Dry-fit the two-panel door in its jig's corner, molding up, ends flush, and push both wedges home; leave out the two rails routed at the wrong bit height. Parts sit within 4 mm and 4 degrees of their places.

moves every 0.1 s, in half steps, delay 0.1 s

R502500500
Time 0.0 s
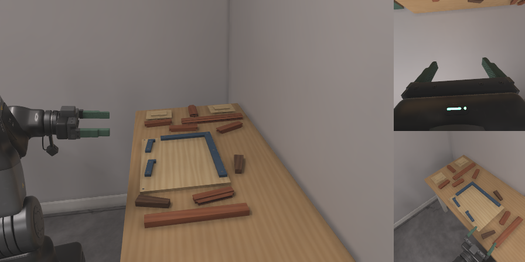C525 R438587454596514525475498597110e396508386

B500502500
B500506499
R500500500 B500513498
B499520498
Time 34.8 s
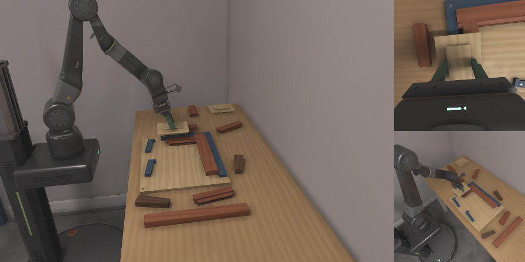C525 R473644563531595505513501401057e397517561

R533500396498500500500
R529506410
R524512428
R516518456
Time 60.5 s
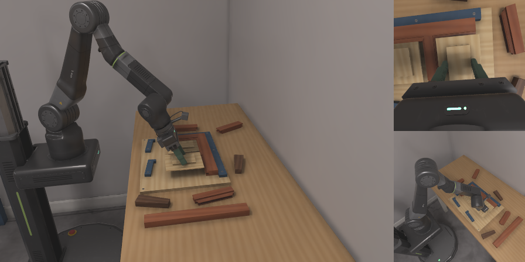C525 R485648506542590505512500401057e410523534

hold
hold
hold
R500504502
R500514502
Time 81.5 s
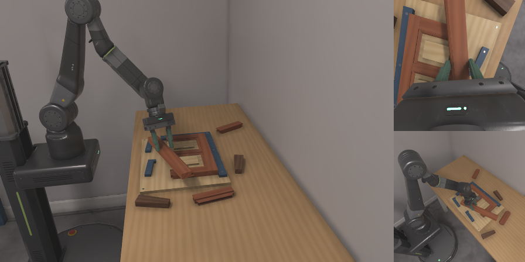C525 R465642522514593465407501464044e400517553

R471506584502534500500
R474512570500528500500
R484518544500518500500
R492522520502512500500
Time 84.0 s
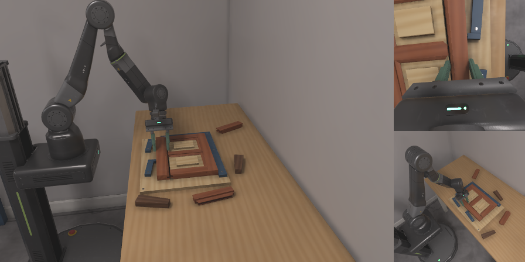C525 R460657538505593463401500487044e411523563

R498498502500500500504
hold
hold
hold
hold
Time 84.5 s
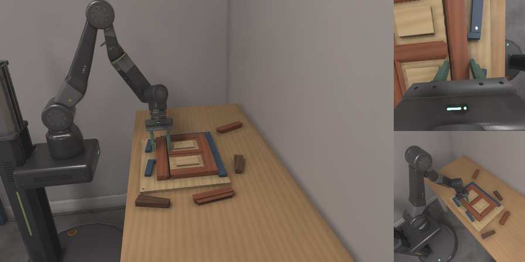C525 R460656539505593463401500487048e411523563

hold
R500498500
R502496500
R508496502
R512498502
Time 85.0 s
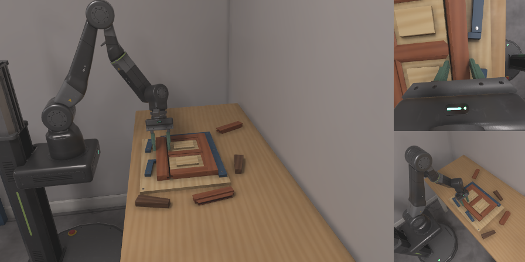C525 R461656539505593463401500487048e411524563

R512500502
R510498502
R508498502
R506498500
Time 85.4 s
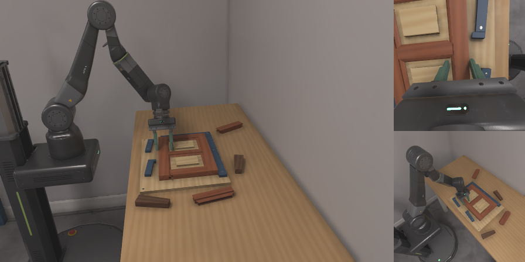C525 R463656539505593463401500487049e412524564

R504500500
hold
hold
R498496500
R496488500
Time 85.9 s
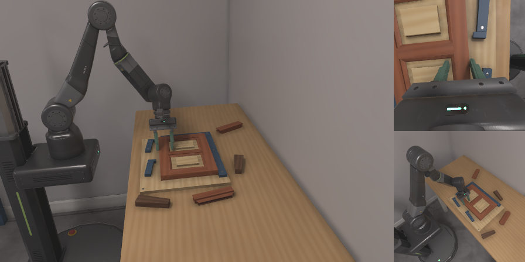C525 R464656539505593463401500487049e412524563

R496470498
R498450494500498500513
R500436470500488500500
R504434440502478500500
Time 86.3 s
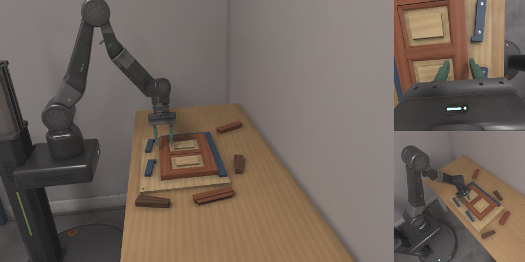C525 R464646537507593463401500483048e404520560

R505454414502468500500
R507478400502464500500
R507492400500462502500
R507496406500462502500
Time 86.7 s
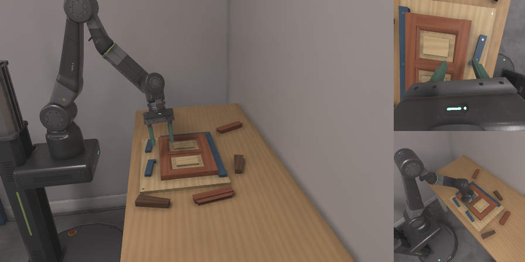C525 R465640517515593468409500459061e398516550

R505496410500460500500
R499496412502460500500
R491496414500462502500
R481498418500462502500
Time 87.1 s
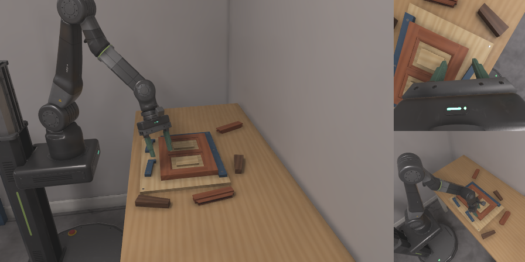C525 R465639497523594475425500434061e397516541

R471500420500460502500
R464500422500460502500
R460502422500460502500
R456504422500460502500
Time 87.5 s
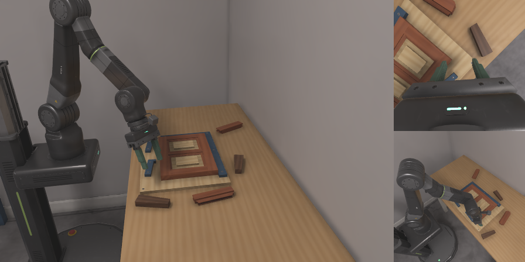C525 R457640480528594483447501415061e394517532

R455512420500462502500
R462526422500462502500
R482544442498468502500
R500556468498474502500
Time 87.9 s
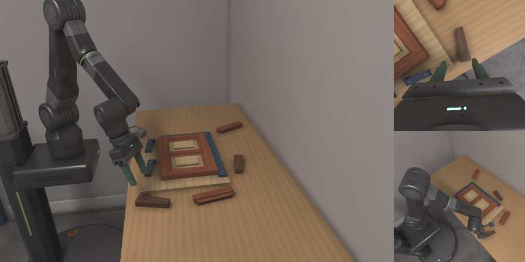C525 R450646464531595491471500404061e396520519

R508548488498482502500
R506532498500490502500
R502514502500494500500
hold
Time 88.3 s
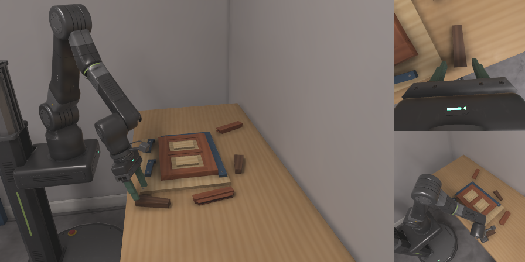C525 R451654462530595494481500402061e401525513

hold
R504512500
R508526498500502500500
R510526496
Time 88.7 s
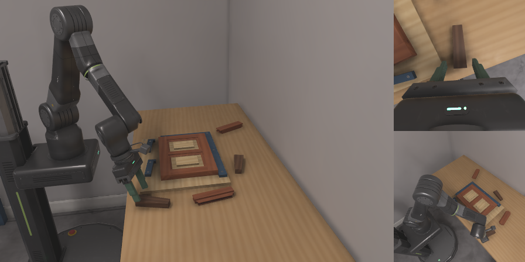C525 R452657461531595494481500402061e403526512

R506516498
hold
hold
R498498502500500500460
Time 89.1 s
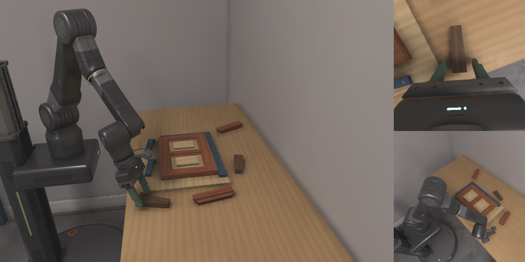C525 R453659461531595494480500402061e405528511

hold
hold
hold
hold
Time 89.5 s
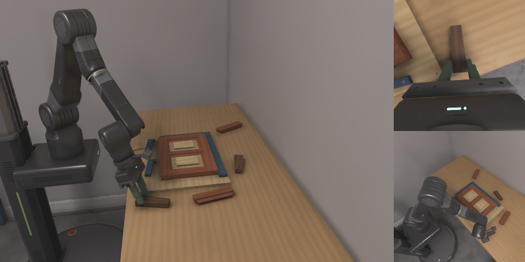C525 R453659461530595494480500402035e405528511

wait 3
R500478502
R500452506498496500500
R498428530498478500500
R498418562500458502500
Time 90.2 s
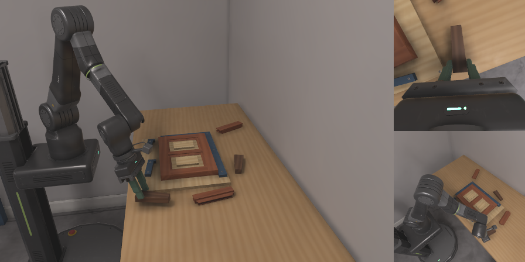C525 R454650463531595495487499401035e400523516

R499440592500440502500
R499474612500428502500
R499494616502424504500
R499500614500424504500
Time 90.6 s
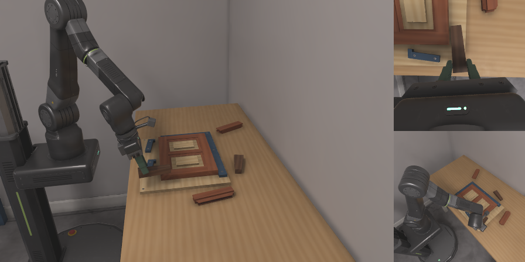C525 R454642485527596510537499407035e394518526

R497500610500422502500
R497500608500422502500
R495500608500424502500
R495500608500424502500
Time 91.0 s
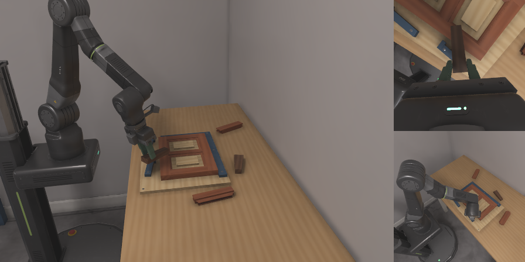C525 R454642509515596522582500443035e395516534

R495500608500426500500
R495502606498430500500
R495506592498442500500
R496512572500456500500
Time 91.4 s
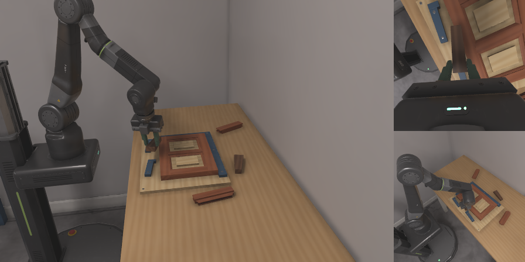C525 R453643531502597525600500491035e396516543

R498518544502472500500
R498520518500484500500
R498512504500492500500
R498504500
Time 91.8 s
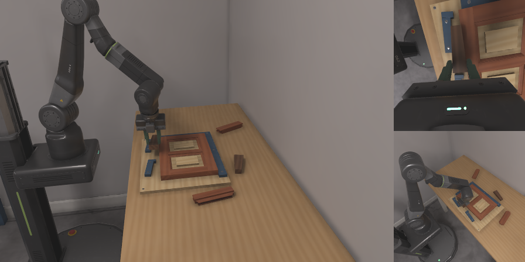C525 R453647537498597525600500506035e400517545

hold
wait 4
R500500500
hold
hold
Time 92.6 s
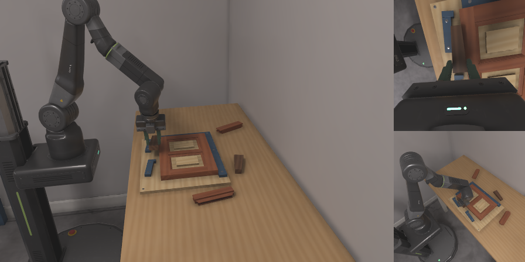C525 R453647537498597525600500506035e401518545

R498498500
hold
R498502500
R496510502
R496518502
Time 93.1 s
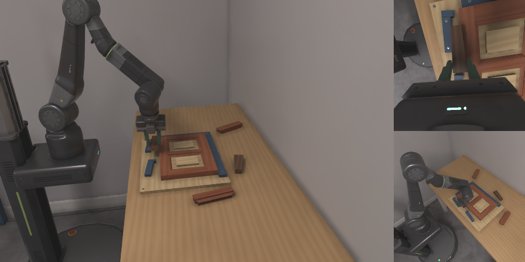C525 R453649537498597525600500506035e401518545

R498528500
R498528500
R498522500
R498512500
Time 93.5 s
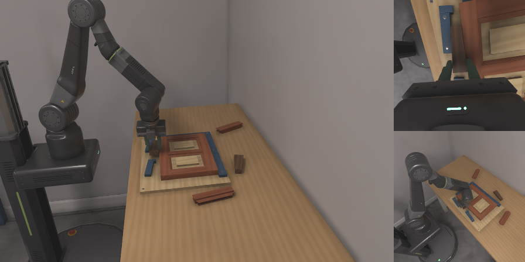C525 R453654537498597525600500506035e406520544

R498506500
hold
R498500500
hold
hold
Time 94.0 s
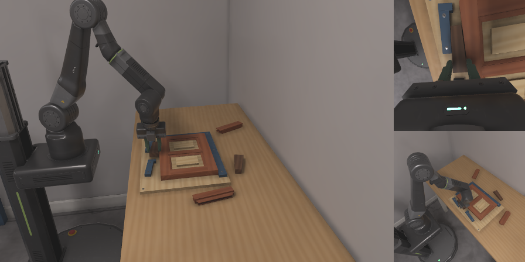C525 R453655537498597525600500506035e407521544

hold
R498498502500500500510
R498498502500500500509
hold
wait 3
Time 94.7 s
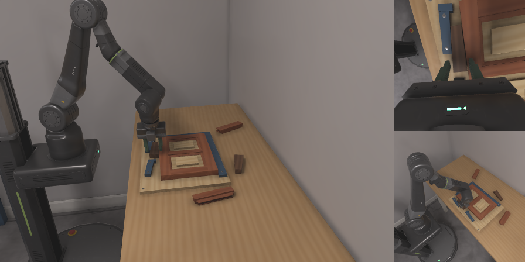C525 R453655537498597525600500506044e407520544

R500498490500500500460
R502494472500500500460
R502494458500500500477
R502498454
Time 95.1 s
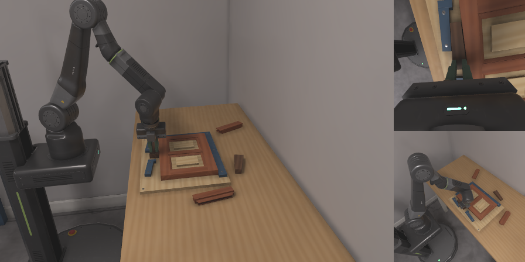C525 R453654533498597525600500506000e407521541

R502500466
R500500484
hold
hold
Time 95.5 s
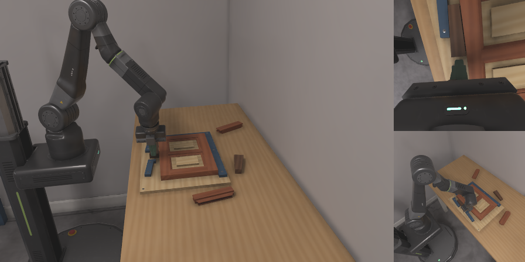C525 R454654527498597525600500506000e408521539

hold
hold
R498510502
R498520502
R498520504
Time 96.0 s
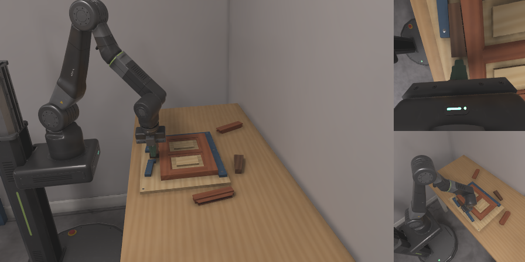C525 R453656527498597525600501506000e409523538

R498512506
R498506512
R498502518
R496498524
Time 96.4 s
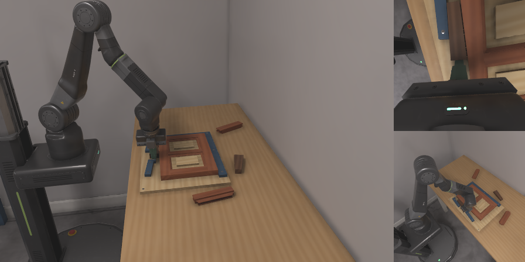C525 R453658529498597525600501506000e411523539

R496498526
R496498524
R496498520
R496498516
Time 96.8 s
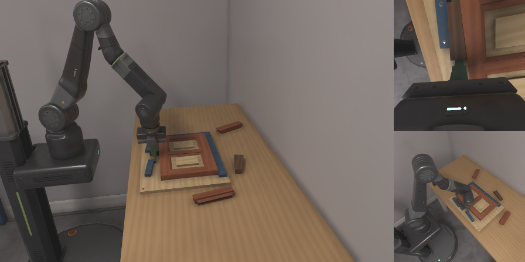C525 R453658534498597525600501506000e410522542

R498500514
R498500510
R498498506
R498498506
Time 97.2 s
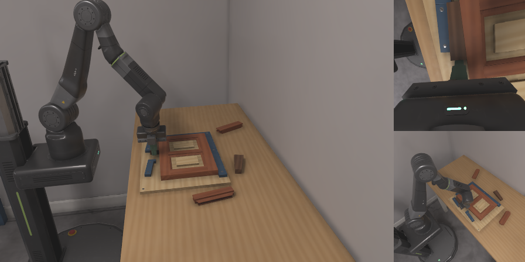C525 R453658536498597525600500506000e410522543

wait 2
R498498500
R498492496
R500472494
R506452496500500498540
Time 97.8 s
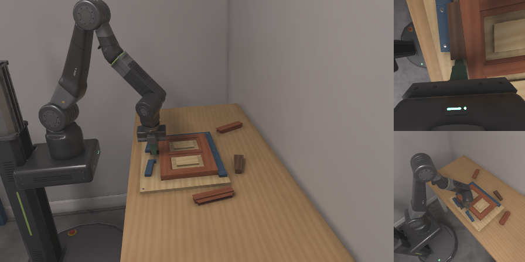C525 R453656535498597525600500506000e408521543

R530438496500502500540
R558434492502504500540
R586456487502504500540
R604482483502506500532
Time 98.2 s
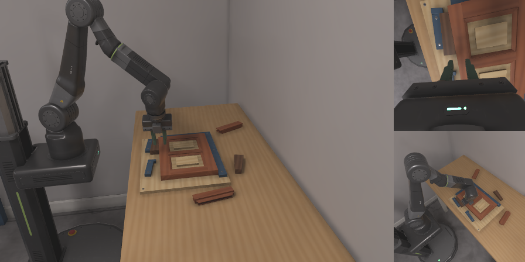C525 R465643533499597526600500504048e406520543

R612498483502506500500
R610500481502508500500
R608500481502508500500
R608498483502508498500
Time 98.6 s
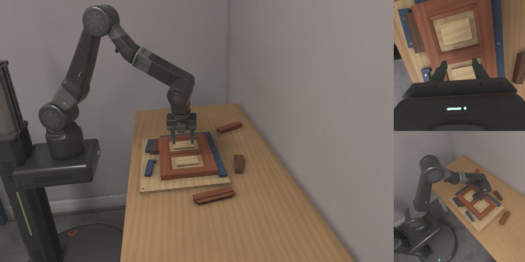C525 R493643528500596527600501498061e421530540

R610498483502508498500
R608498483502508498500
R608500483502508498500
R610500483502508498500
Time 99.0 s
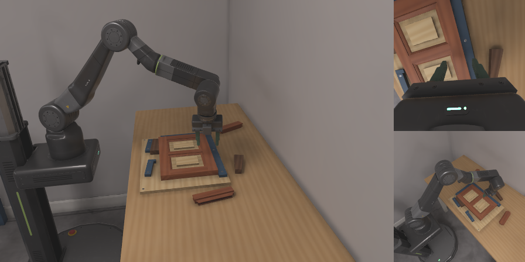C525 R514643524502596529600501492061e436543537

R608504485502508498500
R602512489502506498500
R578530500502506498500
R550544510
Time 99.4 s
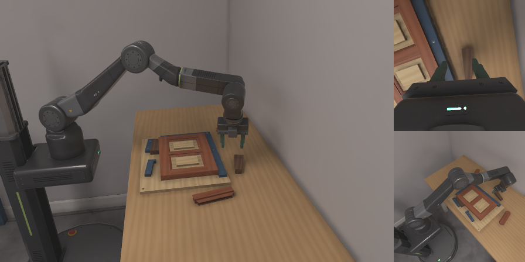C525 R535647521503595530599501488061e449562534

R522540514
R506528512500502498500
R498514506
hold
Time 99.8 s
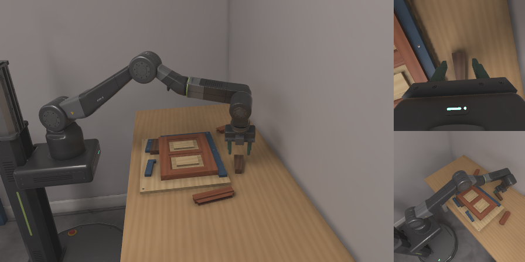C525 R538654523504595530599500486061e452568535

hold
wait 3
R496496502
hold
hold
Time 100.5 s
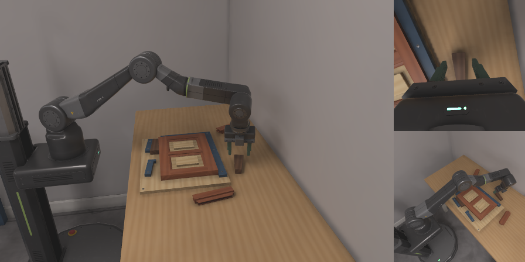C525 R538654523504595530599500486061e452567535

hold
R498510506
R498522510502500500500
R498528512
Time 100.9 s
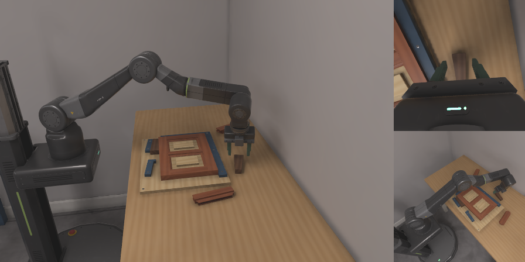C525 R538656524504595531599500486061e453568535

R498524512
R498518510
R498510506
hold
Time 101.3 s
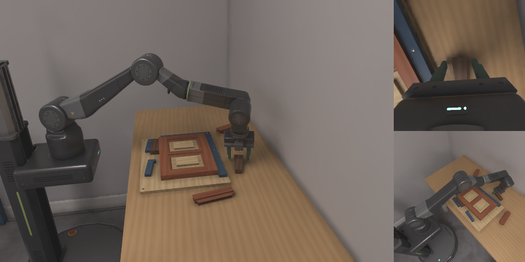C525 R538661526504595531599500486061e454570536

R498500502
R498498502500500500461
R498498502
hold
hold
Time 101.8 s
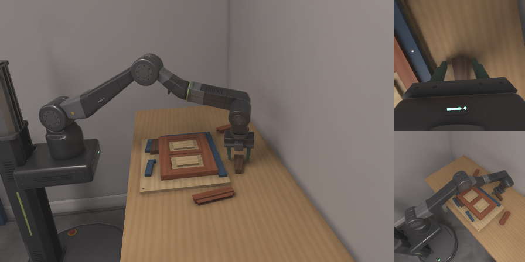C525 R538661526504595531599500486043e454570536

hold
R498500500
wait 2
R498478500
R496456500498504500500
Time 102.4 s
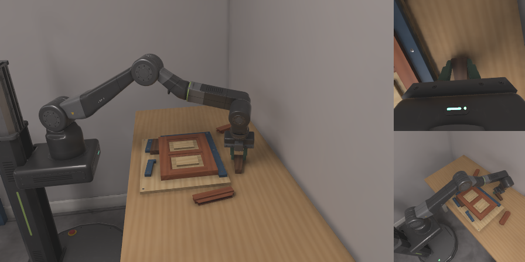C525 R538660526504595531599500486036e454569536

R482430492498522500500
R464422484500542500500
R444440472500558500500
R432468464500568500500
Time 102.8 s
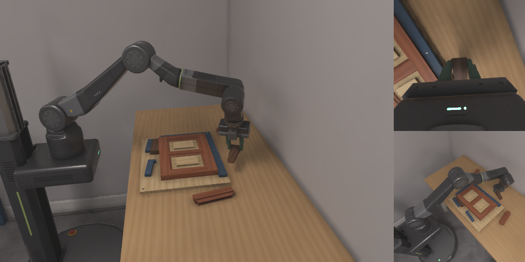C525 R530645521514595527588500453036e443553536

R430488460500572500500
R432496462500572500500
R434498464500572502500
R434498464498572502500
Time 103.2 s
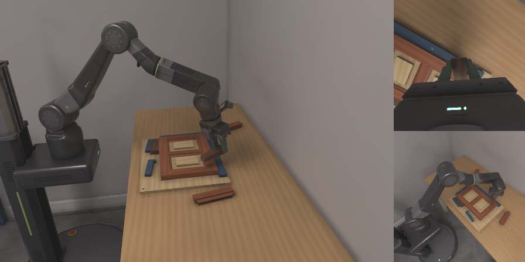C525 R517645514526595518556501417036e430538535

R434498464498574500500
R436498464500574500500
R436498464500574500500
R436498464500574502500
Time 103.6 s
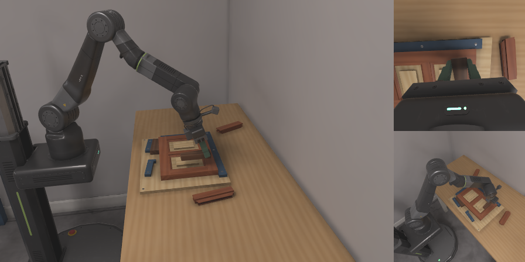C525 R501645505531595500497501400036e420529536

R434498464500572500500
R434498464498574500500
R432498464498574500500
R430498464500574500500
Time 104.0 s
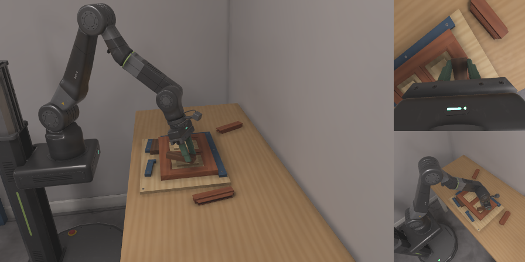C525 R486645498526595483445500416036e413525538

R426498462500574500500
R424498462500574500500
R422500462500574500500
R420502463500574500500
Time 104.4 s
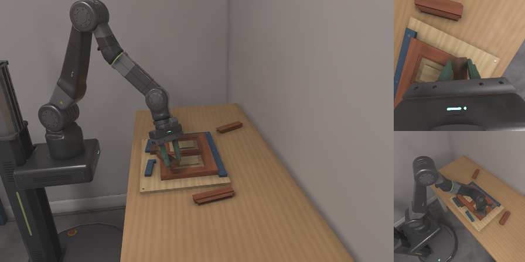C525 R470645489514595472409500458036e408522537

R426510466500564500500
R438518474500552500500
R462522484500536502500
R484522494500522502500
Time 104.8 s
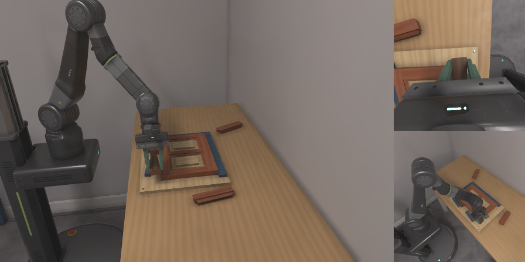C525 R459648485503595469401500489036e408522534

R498514500500510500500
hold
R498498502
hold
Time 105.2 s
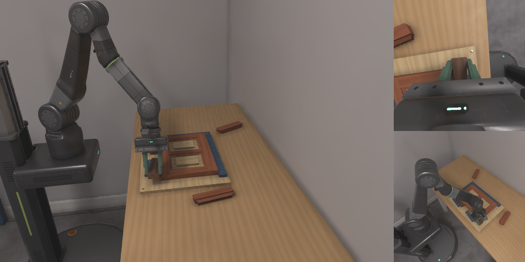C525 R459650485502595469400500494036e409523534

hold
R500504502
R502514502498502500500
R502524502
R500528502500500498500
